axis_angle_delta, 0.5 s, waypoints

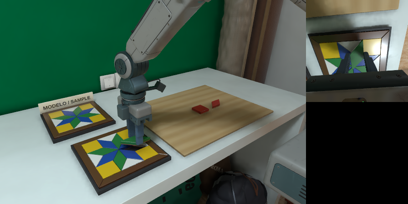R 488 351 53, 0 -1 -100, -100 -1 0, 34. Base. Camera 14 617 418, 74 -52 -42, -57 -82 0

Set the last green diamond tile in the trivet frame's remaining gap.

position: -0.1 0.7 -0.6; rotation: 0.92 -0.30 0.26 0.2; gripper: 3.1
base: 0.0 0.0 0.0
